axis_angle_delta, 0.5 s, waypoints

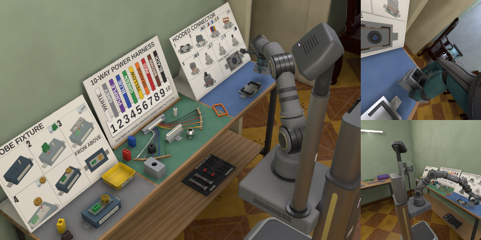R 444 -405 66, 0 0 -100, 16 -99 0, 39, tips 13 12 105, 17 63 105, 3 63 105. Base. Camera -499 1312 1372, 49 -59 -64, -78 -63 -2

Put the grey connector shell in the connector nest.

position: -0.5 5.9 1.0; rotation: 0.01 0.00 1.00 46.6; gripper: 2.4; thumb: 0.1 2.0 -0.3; index: 0.0 -1.3 -0.2; middle: 0.0 -0.6 -0.1
base: 0.0 0.0 0.0
